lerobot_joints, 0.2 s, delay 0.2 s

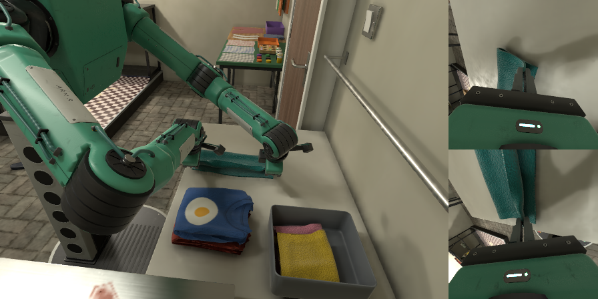R joints 65 36 -104 117 59 -43 88, 398 -3 32, -1 53 -85, 0 -85 -53, 4. L joints 57 -11 -68 44 27 -109 49, 649 -9 34, 0 54 -84, 1 -84 -54, 4. Torso joints 685. Base. Camera 561 -734 571, -8 83 -55, 99 11 3
{"right_j1.pos": 64.5, "right_j2.pos": 35.6, "right_j3.pos": -104.5, "right_j4.pos": 117.2, "right_j5.pos": 58.6, "right_j6.pos": -43.1, "right_j7.pos": 87.6, "right_grip.pos": 4, "left_j1.pos": 57.3, "left_j2.pos": -11.0, "left_j3.pos": -68.1, "left_j4.pos": 44.0, "left_j5.pos": 27.2, "left_j6.pos": -109.4, "left_j7.pos": 48.8, "left_grip.pos": 4, "t1.pos": 685.0, "forward.pos": 0.0, "left.pos": 0.0, "turn_left.pos": 0.0}

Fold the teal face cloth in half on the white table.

{"right_j1.pos": 63.7, "right_j2.pos": 35.9, "right_j3.pos": -104.5, "right_j4.pos": 116.9, "right_j5.pos": 57.9, "right_j6.pos": -41.7, "right_j7.pos": 87.0, "right_grip.pos": 0, "left_j1.pos": 57.3, "left_j2.pos": -11.6, "left_j3.pos": -68.7, "left_j4.pos": 43.0, "left_j5.pos": 26.7, "left_j6.pos": -109.0, "left_j7.pos": 48.9, "left_grip.pos": 0, "t1.pos": 685.0, "forward.pos": 0.2, "left.pos": 0.0, "turn_left.pos": 0.0}
